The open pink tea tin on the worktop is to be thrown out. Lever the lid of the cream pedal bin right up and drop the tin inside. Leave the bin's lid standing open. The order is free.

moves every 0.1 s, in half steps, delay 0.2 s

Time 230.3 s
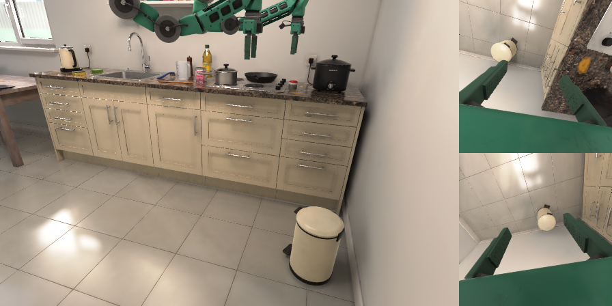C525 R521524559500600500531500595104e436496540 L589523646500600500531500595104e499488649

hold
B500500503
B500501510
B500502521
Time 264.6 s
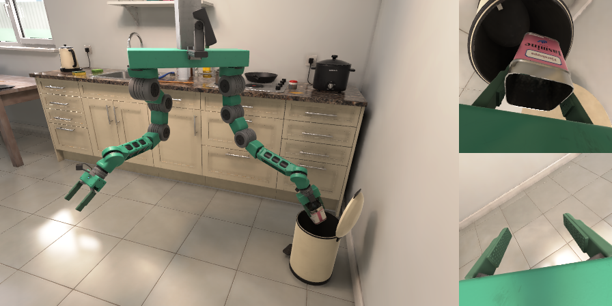C525 R337665478448559439424500565103e399630607 L622722539549587492586454521074e526637606

L503530498
hold
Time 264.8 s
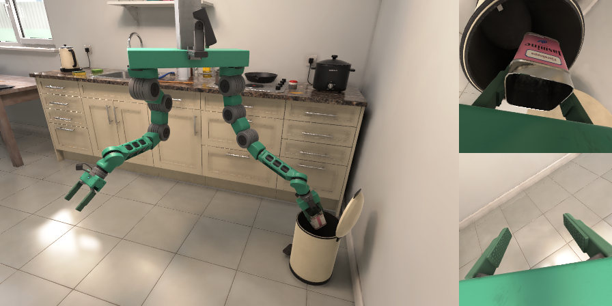C525 R337665478448559439424500565103e399630607 L623728539549587492586454522074e528636604

hold
hold
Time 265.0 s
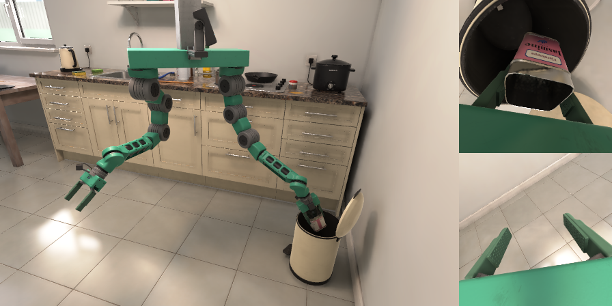C525 R337665478448559439424500565103e399630607 L623730539549587491586453522074e529636603

hold
hold
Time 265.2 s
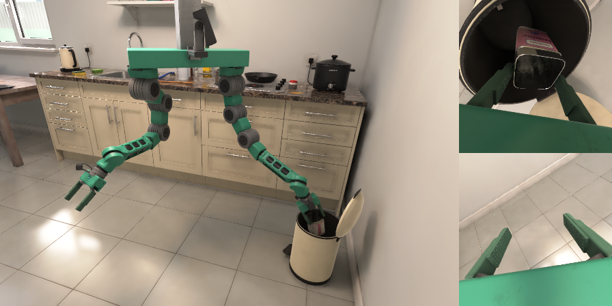C525 R337665478448559439424500565103e399630607 L623729539549586491586453522089e529636603

L497502499
hold
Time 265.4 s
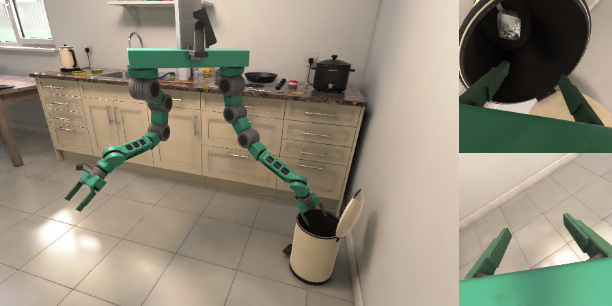C525 R337665478448559439424500565103e399630607 L623729539549586491586453522104e529636603

hold
hold
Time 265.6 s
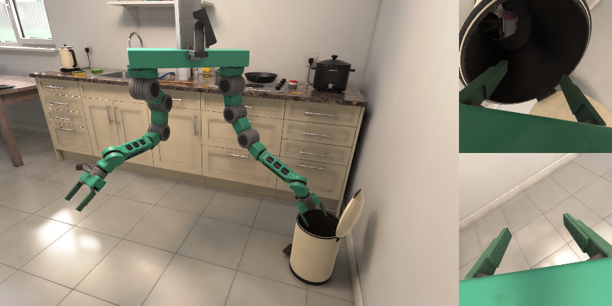C525 R337665478448559439424500565103e399630607 L623730539549587491586453522104e529636603

L501496502
L496478505
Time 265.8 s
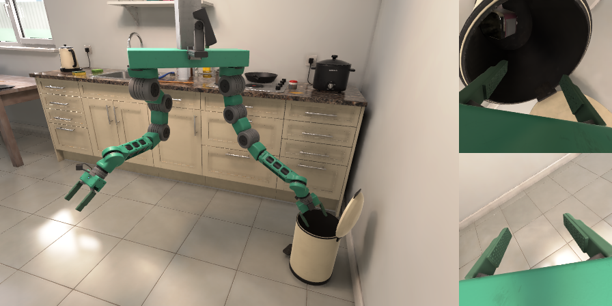C525 R337665478448559439424500565103e399630607 L623730539549587491586453522104e529636603

L489454509
L480428514
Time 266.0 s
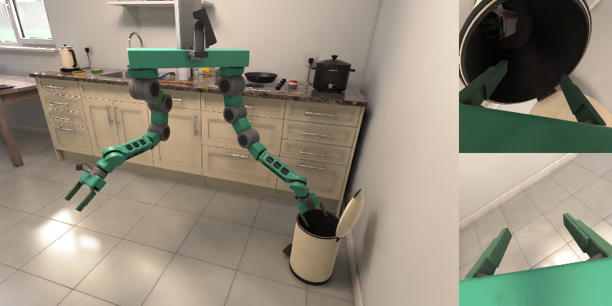C525 R337665478448559439424500565103e399630607 L623728539549587491586453522104e528636604

L475410520
L469398523
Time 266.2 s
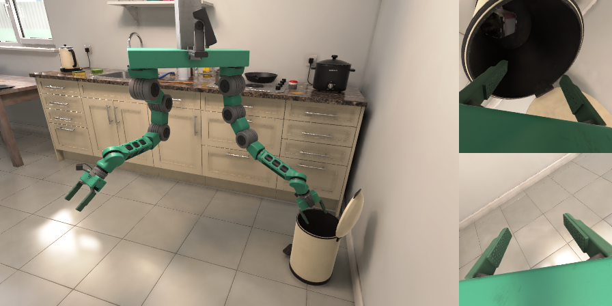C525 R337665478448559439424500565103e399630607 L621722540549586491586453522104e524637607

L465396528
L457400533
